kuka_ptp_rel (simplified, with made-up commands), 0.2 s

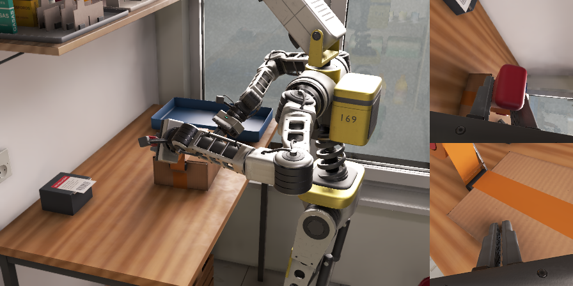R joints 78 32 -102 125 -154 46 -120, 388 56 119, 44 65 -62, 83 -55 1, 5. L joints 103 112 -104 124 120 -32 26, 404 357 248, 76 -50 -42, 10 -55 83, 22. Torso joints 486. Base. Camera -323 1487 873, 39 -82 -42, -90 -43 0

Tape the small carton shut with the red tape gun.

R: GRIP(7.4)
L: PTP_REL {A1 -0.36, A2 -0.21, A3 -1.98, A4 -0.13, A5 0.43, A6 1.67, A7 -1.69}
L: GRIP(0.0)
